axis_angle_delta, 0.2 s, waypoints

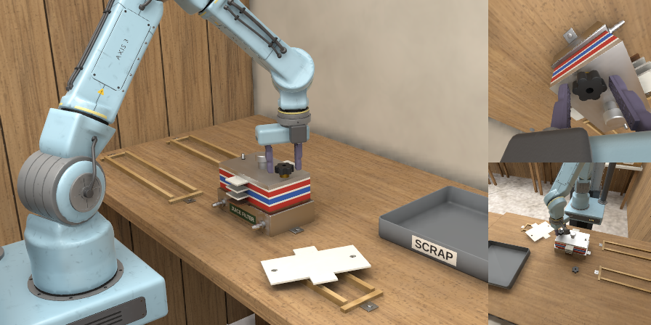R 542 -25 139, 0 -1 -100, -91 42 0, 47. Base. Camera -273 -1059 634, 52 78 -35, 82 -57 -5

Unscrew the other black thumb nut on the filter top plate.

position: -0.9 -0.6 0.0; rotation: 0.00 0.00 -1.00 28.0
